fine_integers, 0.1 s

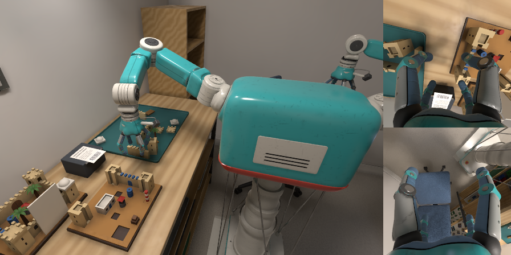R 344 -239 261, 0 0 -100, 0 100 0, 126, tips 0 -73 123, 72 0 123, 0 72 123, -72 0 123. L -129 518 148, 0 -1 -100, -55 -84 1, 73, tips 0 43 124, 43 0 123, 0 -43 123, -43 0 123. Base. Camera -661 158 632, 81 22 -54, 27 -96 1
34444,-23931,26072,-5,31414,5,12610,0,-7256,12322,7238,0,12328,0,7237,12328,-7238,0,12328,-12901,51757,14831,30007,-8980,-20,7321,0,4346,12360,4326,0,12335,0,-4315,12301,-4334,0,12346,0,0,0

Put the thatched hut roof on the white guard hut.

34452,-23958,26044,-4,31426,13,12610,0,-7253,12323,7235,0,12329,0,7235,12329,-7235,0,12329,-7398,54031,15433,29340,-11064,86,7363,0,4367,12361,4360,0,12337,0,-4350,12303,-4368,0,12349,-6,0,1
